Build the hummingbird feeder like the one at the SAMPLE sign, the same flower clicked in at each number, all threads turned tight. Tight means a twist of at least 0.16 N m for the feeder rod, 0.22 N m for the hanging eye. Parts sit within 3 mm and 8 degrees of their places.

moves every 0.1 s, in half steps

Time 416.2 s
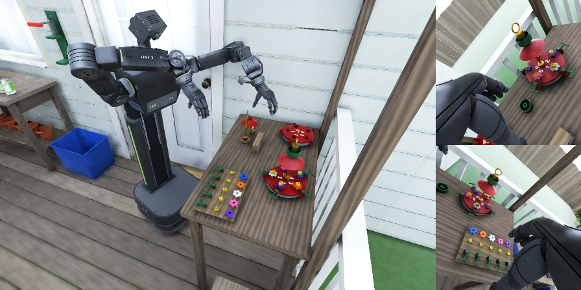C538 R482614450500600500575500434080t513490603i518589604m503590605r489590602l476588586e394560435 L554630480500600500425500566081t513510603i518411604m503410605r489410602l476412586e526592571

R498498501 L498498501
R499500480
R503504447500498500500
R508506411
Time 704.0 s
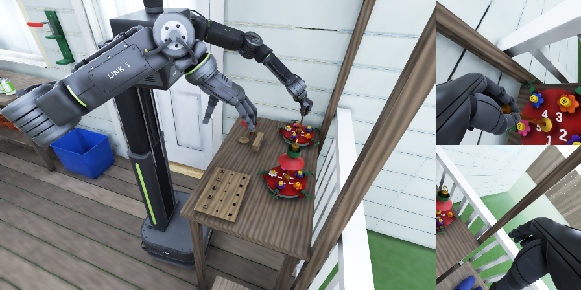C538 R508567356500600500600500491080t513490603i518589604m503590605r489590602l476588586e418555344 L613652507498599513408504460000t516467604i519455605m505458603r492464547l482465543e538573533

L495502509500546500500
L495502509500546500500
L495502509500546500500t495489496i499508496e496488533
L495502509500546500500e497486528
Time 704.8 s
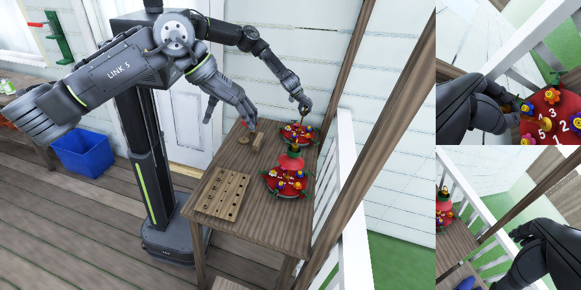C538 R508567356500600500600500491080t513490603i518589604m503590605r489590602l476588586e418555344 L613652508505599512401503516000t515466603i520456605m505458603r492464547l482465543e537569545

L498500510499546498500
L498502510500546500500
L498502510500546500500
L497502508500546500500e502494499
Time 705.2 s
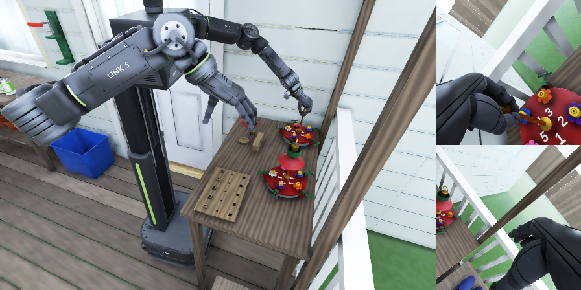C538 R508567356500600500600500491080t513490603i518589604m503590605r489590602l476588586e418555344 L613652508508599510410503543000t515466603i520456605m505458603r492464547l482465543e537567546

L500500509499544498500
L500500509499542498500
L500500509499530498500t495491496i497507496
hold
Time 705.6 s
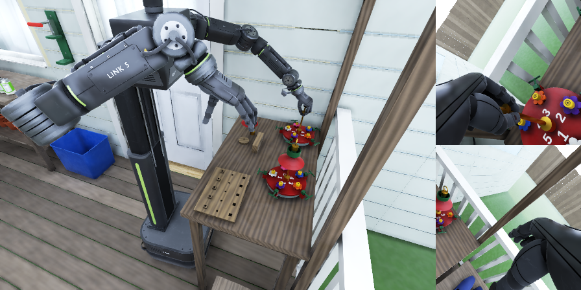C538 R507567356500600500600500491080t513490603i518589604m503590605r489590602l476588586e418555344 L613652508511599508424503564000t515466603i520456604m505458603r492464547l482465543e535570548

hold
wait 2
Lt496493497i499506498m500502499
Lt498498499i500502499m500501499
Lt500501500i500499500m500499500
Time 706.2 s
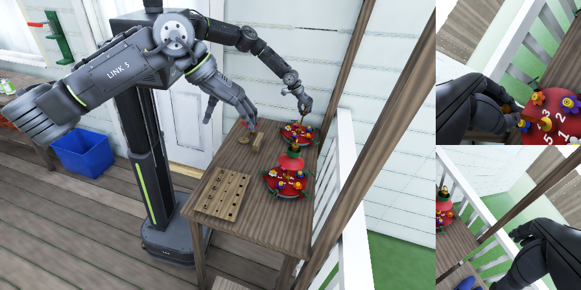C538 R508567356500600500600500491080t513490603i518589604m503590605r489590602l476588586e418555344 L614652508511599507425504566000t515467603i520454604m505458603r492464547l482465543e535570548

Lt500501500m500498500
Lt500501500i499498500m500498500
Lt500502500m500497500
Lt499506500i500495500m500492501r500501501l500500501
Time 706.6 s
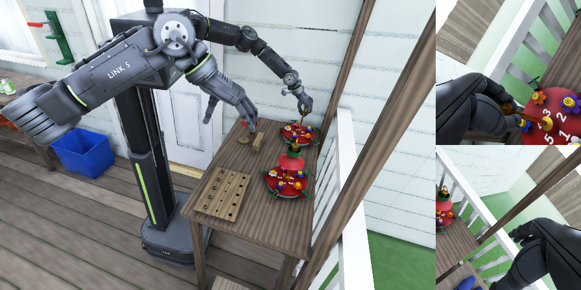C538 R508567356500600500600500491080t513490603i518589604m503590605r489590602l476588586e418555344 L614652508511599508425504566004t515470603i519451605m505455603r492464547l482465543e535570548

Lt498513501i500487500m500485502r500502503l501502502
Lt498514501i500483500m500484502r500501505l500502504
Li501490500m500489501l500501503
Li501497500m500494500r500500502
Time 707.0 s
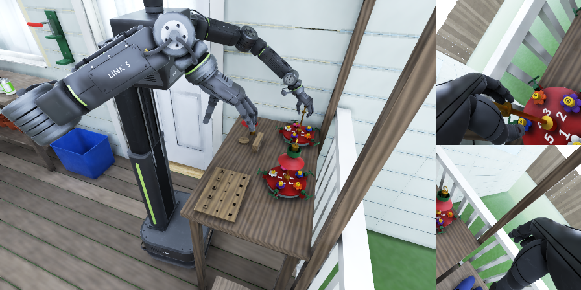C538 R508567356500600500600500491080t513490603i518589604m503590605r489590602l476588586e418555344 L614653509511599508425503566034t513484604i520435605m505438605r492466551l482467547e535570548

Lr500500502l500500501
Lm500499500l500500501
Lr500500502l500500501
Lr500500502l501500501
Lr500500502l501500502
L495498503
hold
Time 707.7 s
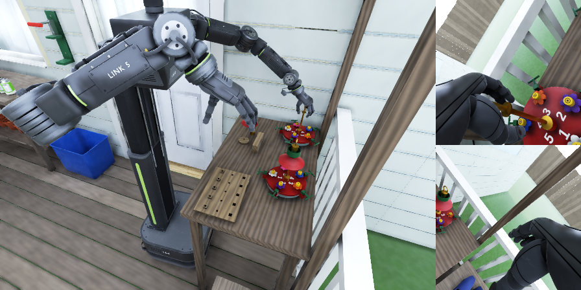C538 R508567356500600500600500491080t513490603i518589604m503590605r489590602l476588586e418555344 L614652509511599508425503566036t513485604i520436605m505436605r492466555l482467549e535570548

Ll500500501
L497496504
L497492504
L496470502
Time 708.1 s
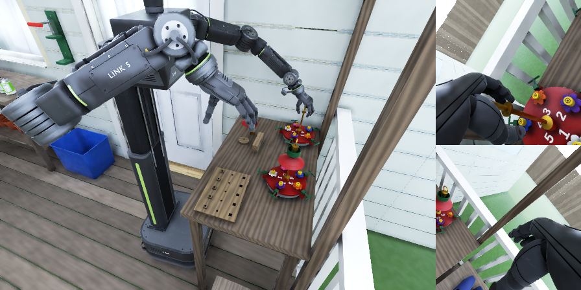C538 R508567356500600500600500491080t513490603i518589604m503590605r489590602l476588586e418555344 L614652509511599508425503566036t513485604i520436605m505436605r492466555l482467550e535570548

L496444502
L496416500
L495404503e497436532
L496410500e497444526
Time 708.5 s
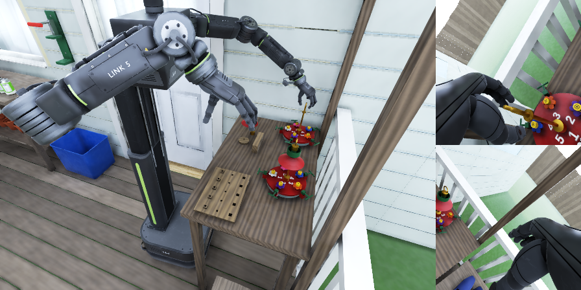C538 R508567356500600500600500491080t513490603i518589604m503590605r489590602l476588586e418555344 L614638509512599508425504566036t513485604i520436605m505436605r492466555l482467550e535561553

L496426500e499454516
L496454500e498474510
hold
hold
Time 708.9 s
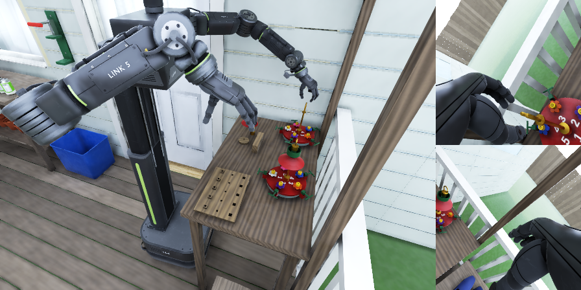C538 R508567356500600500600500491080t513490603i518589604m503590605r489590602l476588586e418555344 L613630509512599508425504566036t513485604i520436605m505436605r492466555l482467550e534555556

L498498501
hold
hold
hold
L497498499
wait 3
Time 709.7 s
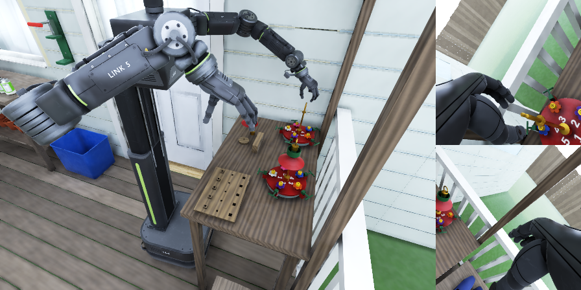C538 R508567356500600500600500491080t513490603i518589604m503590605r489590602l476588586e418555344 L613630509511599507425504566036t513485604i520436605m505436605r492466555l482467550e534555556

B500498505
B499493519
B497486537
B496481550
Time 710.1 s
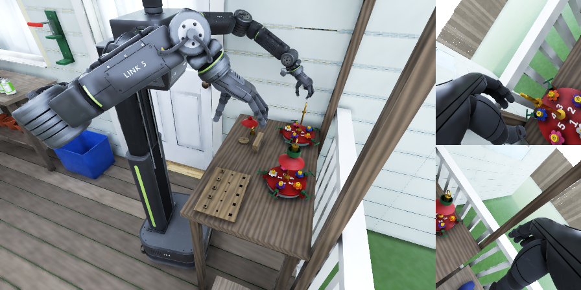C538 R515566359499600500600501499080t513490603i518589604m503590605r489590602l476588586e424555341 L609630519511599508420504560036t513485604i520436605m505436605r492466555l482467550e528555559

L494496496 B496479554
B496481549
B497486537
B499493519
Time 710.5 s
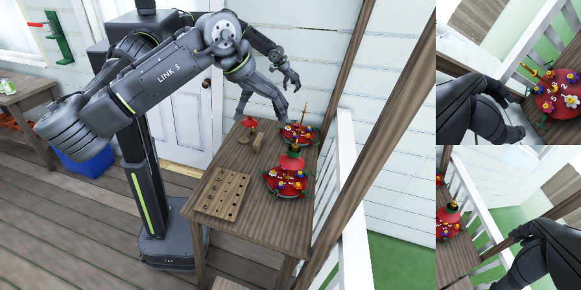C538 R526567362500600500599500512080t513490603i518589604m503590605r489590602l476588586e440555333 L598630533510599510413504549036t513485604i520436605m505436605r492466555l482467550e512555564

hold
hold
hold
hold
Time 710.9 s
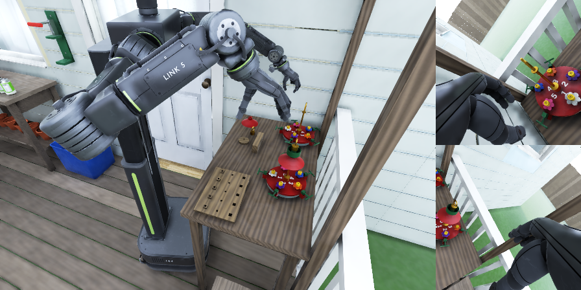C538 R527566363499600500599501512080t513490603i518589604m503590605r489590602l476588586e441555333 L598630534509599509413504549036t513485604i520436605m505436605r492466555l482467550e511555564

hold
hold
hold
hold
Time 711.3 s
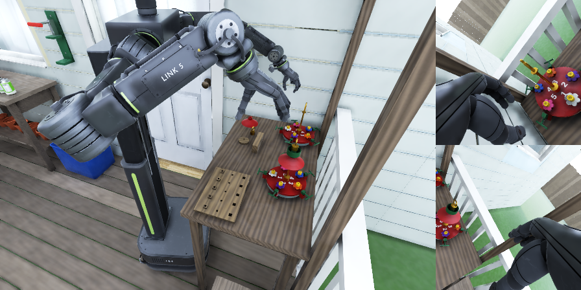C538 R526567362500600500599500512080t513490603i518589604m503590605r489590602l476588586e441555333 L598630534510599510413504549036t513485604i520436605m505436605r492466555l482467550e511555564

hold
hold
hold
L471522509498498500500
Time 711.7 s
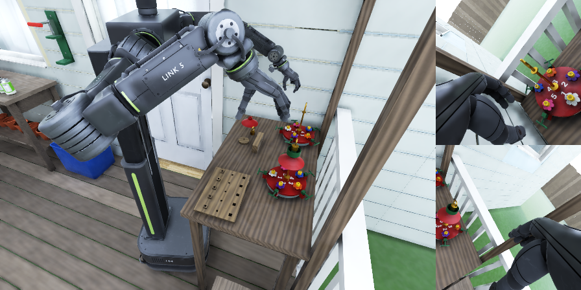C538 R526567363500600500599500512080t513490603i518589604m503590605r489590602l476588586e441555333 L598630534510599510413504549036t513485604i520436605m505436605r492466555l482467550e511555564

L443548519496496501500
L417572530495494503500
L403584535493492504500
L398590536493492504500
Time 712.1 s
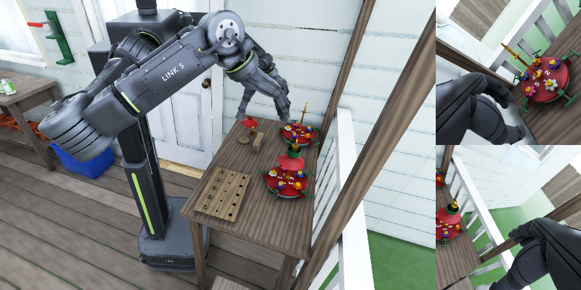C538 R526567363500600500599500512080t513490603i518589604m503590605r489590602l476588586e441555333 L584643539508599507411504545036t513485604i520436605m505436605r492466555l482467550e505557570

L393592535493492504500
L395592533493492504500
L395592533493492504500
L395592535493492504500
